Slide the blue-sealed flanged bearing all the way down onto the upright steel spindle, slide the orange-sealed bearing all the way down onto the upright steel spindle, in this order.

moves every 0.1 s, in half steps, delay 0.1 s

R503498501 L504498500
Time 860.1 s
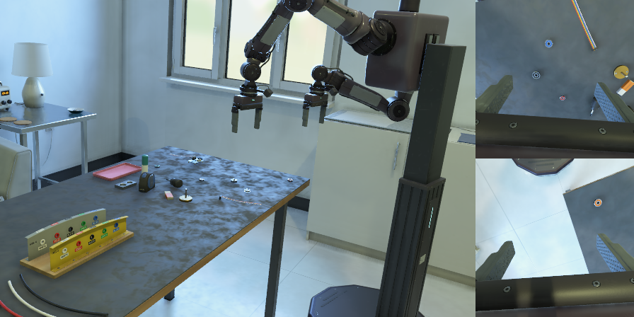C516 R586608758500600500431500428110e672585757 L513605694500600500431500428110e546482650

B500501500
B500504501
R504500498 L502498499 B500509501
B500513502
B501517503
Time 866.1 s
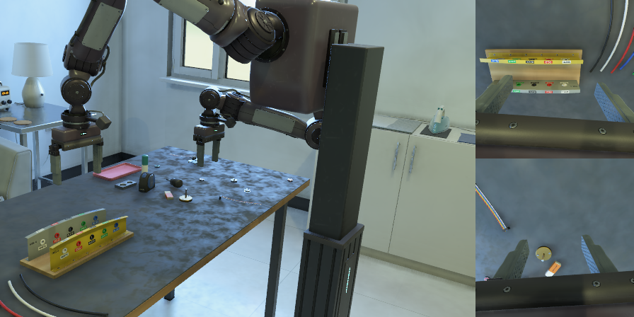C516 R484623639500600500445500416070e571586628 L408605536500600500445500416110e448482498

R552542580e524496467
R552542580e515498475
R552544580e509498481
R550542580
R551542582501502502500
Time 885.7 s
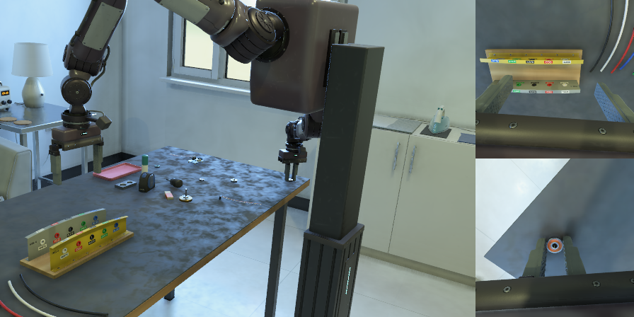C516 R565665735500600500407500463021e572584648 L408604536500600500445500416110e447482498

R503482497
R503472497
R499462498
R493446494
R483432486
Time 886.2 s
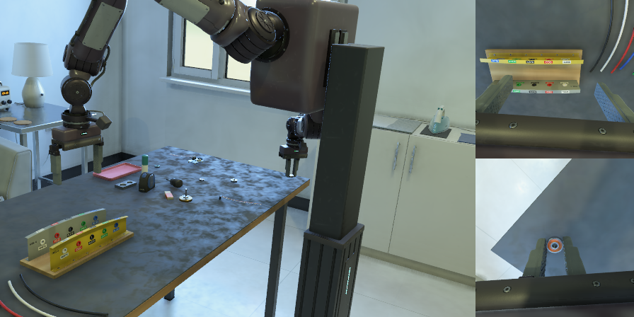C516 R565659734500600500407500463021e571584646 L408604536500600500445500416110e447482498

R462432471500496500500
R442442456500490500500
R426464444498486501500
R417484439498484501500
R416496437498482501500
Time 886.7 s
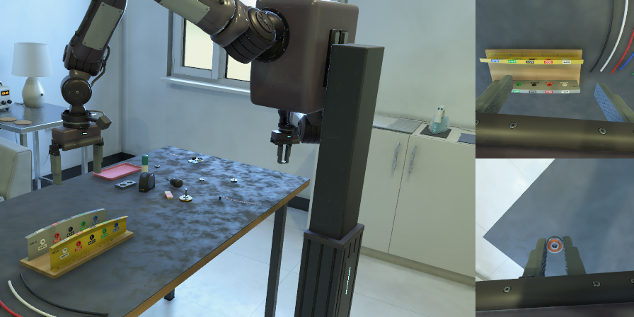C516 R552643725500600500410500457021e567586636 L408604536500600500445500416110e447482498

R416500437500480500500
R415502435500478500500
R415500435499478503500
R414500438499478503500
R414500438498476501500
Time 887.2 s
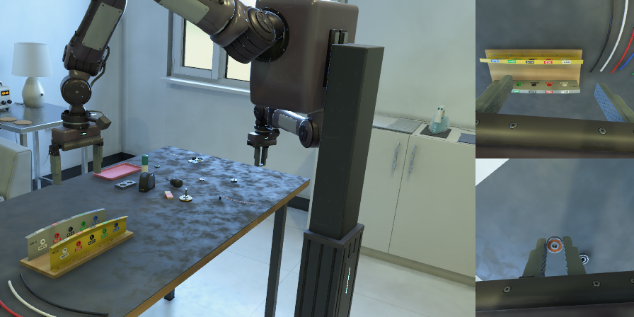C516 R528642708500600500420500441021e568586627 L408605536500600500445500416110e448482498

R414500438500474500500
R417498439500476500500
R417500439498476501500
R416498437499476503500
R416498437499476503500
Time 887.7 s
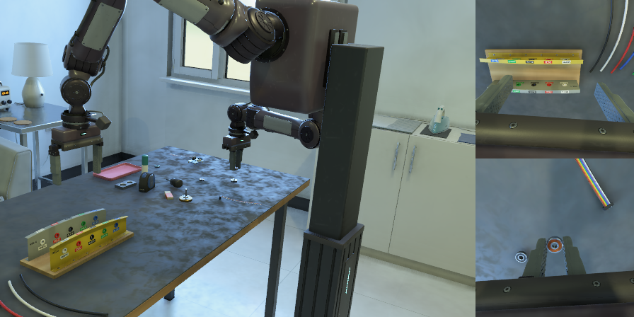C516 R504643691501600500435501424021e568586628 L408605536500600500445500416110e448482498

R416500437498478501500
R415498440500480500500
R418498441501482502500
R426498444499484503500
R432498448498486501500
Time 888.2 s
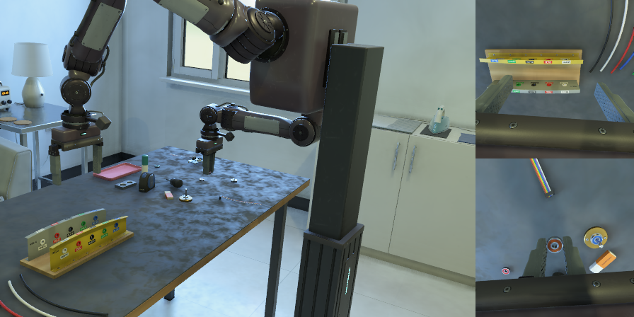C516 R479643674501600501452501412021e560586633 L408605536500600500445500416110e448482498

R443498458500490500500
R456498467501494502500
R472498478499496503500
R484498485
R493498494
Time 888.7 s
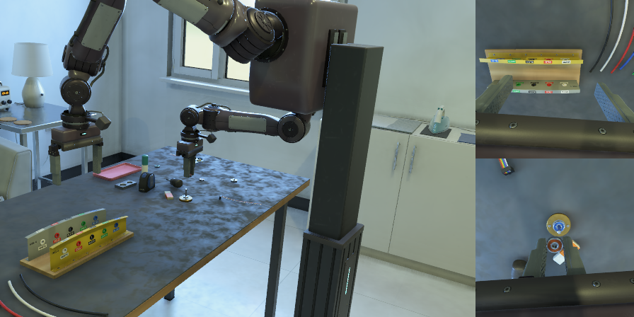C516 R465643663500600500460500408021e551584635 L408605536500600500445500416110e448482498

R500500500500498500500
hold
R504498500500500500500
R504502500
R504524500
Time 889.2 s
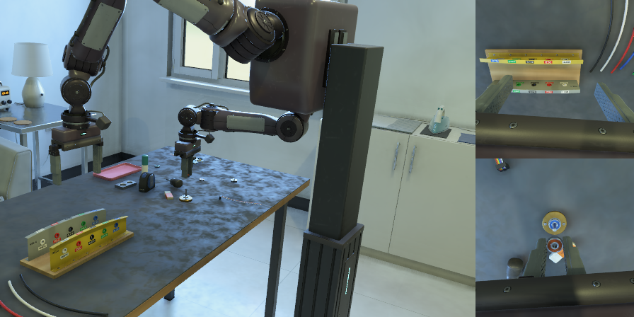C516 R463643662500600500461500408021e550584635 L408605536500600500445500416110e448482498

R504544500
R503546501
R503536501
R503518501
R503504501
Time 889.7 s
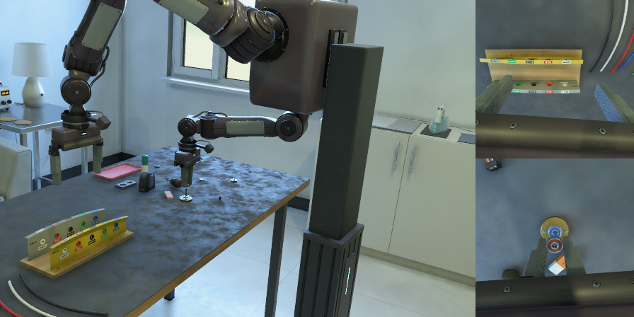C516 R464652662500600500461500408021e549584636 L408605536500600500445500416110e448482498

hold
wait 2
R502500499
R502502499
R502504499
R502504499
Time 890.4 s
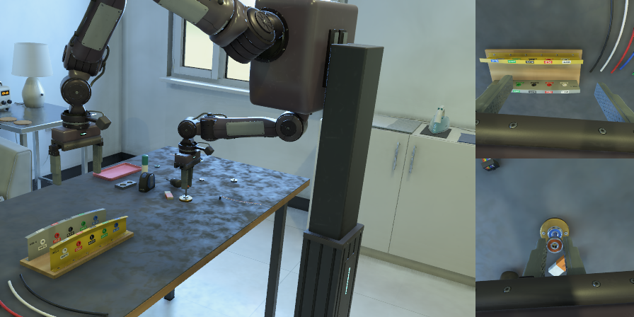C516 R464653662500600500461500408021e549584636 L408605536500600500445500416110e448482498

R503506501
R503506501
R503508501
R503510501
R503512501e492496512
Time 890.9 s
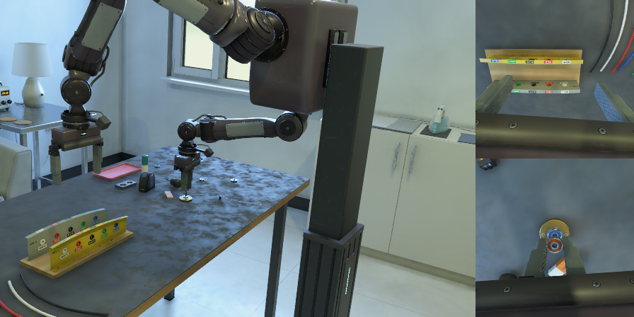C516 R463655662500600500461500408021e549583637 L408605536500600500445500416110e448482498

R503516501
R503520501
R504518498
R502512499
R503508501
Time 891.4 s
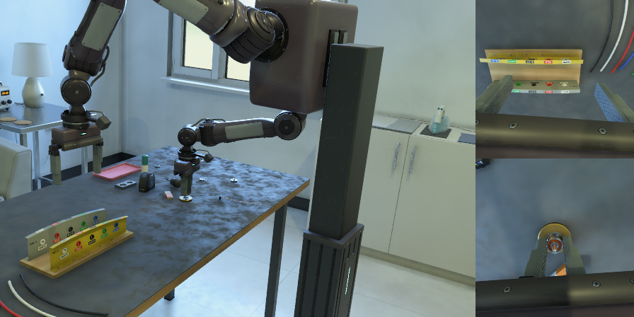C516 R463660662500600500461500408021e548583639 L408605536500600500445500416110e448482498

hold
hold
hold
R504502500500500500521
hold
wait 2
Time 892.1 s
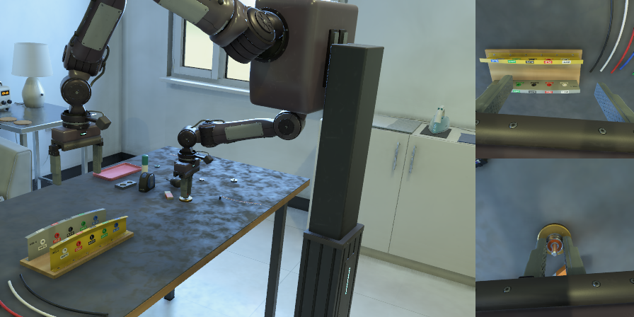C516 R463661662500600500461500408021e548583639 L408605536500600500445500416110e448482498

hold
hold
R503494501
R503484501
R502470499
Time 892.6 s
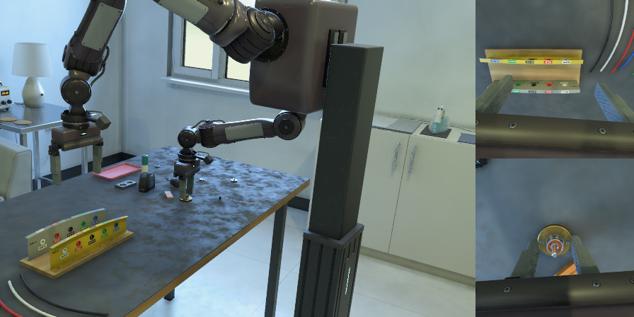C516 R463661662500600500461500408042e548583639 L408605536500600500445500416110e448482498

R502446499
R504428498
R513426494
R520432491
R525454487
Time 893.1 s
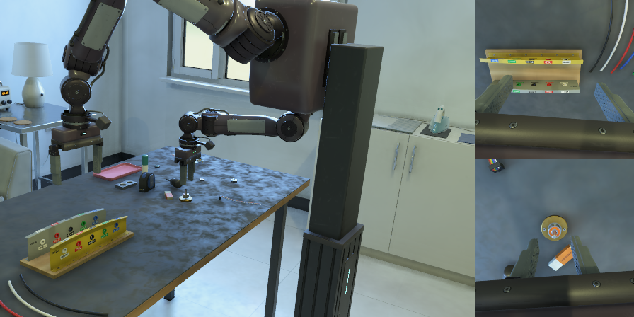C516 R464648662500600500461500408042e551584635 L408605536500600500445500416110e448482498

R526476486
R518492492
hold
hold
hold
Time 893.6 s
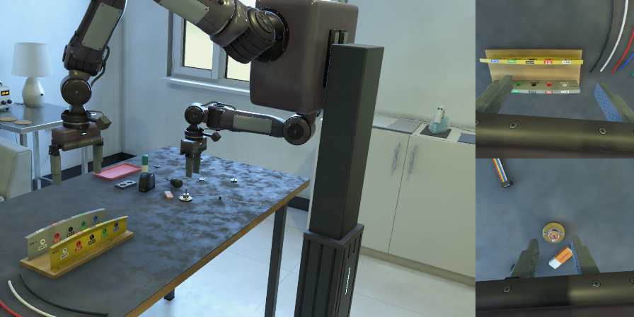C516 R469640659500600500461500408042e555585632 L408605536500600500445500416110e448482498

R502498499
R504498498
hold
hold
hold
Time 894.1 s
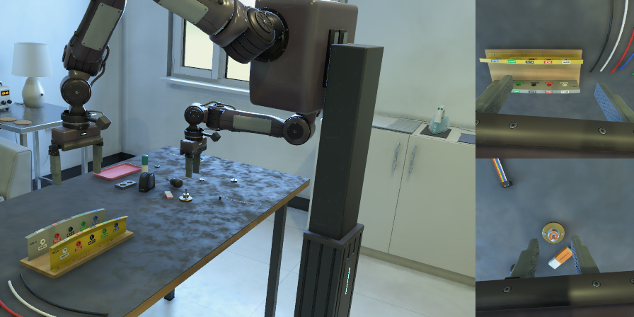C516 R469640659500600500461500408042e555585632 L408605536500600500445500416110e448482498

hold
hold
hold
hold
hold
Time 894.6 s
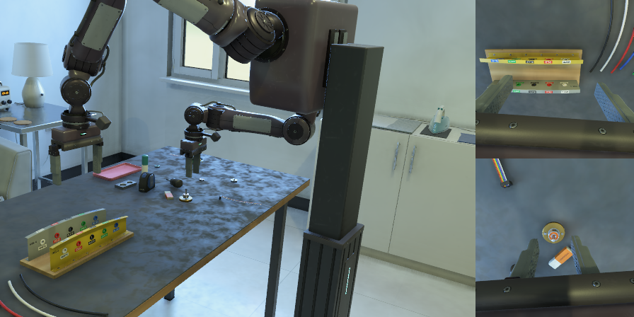C516 R469640659500600500461500408042e555585632 L408605536500600500445500416110e448482498

hold
hold
hold
hold
hold
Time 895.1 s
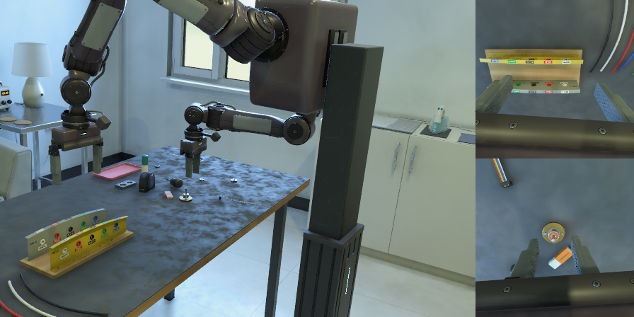C516 R469640659500600500461500408042e555585632 L408605536500600500445500416110e448482498

done
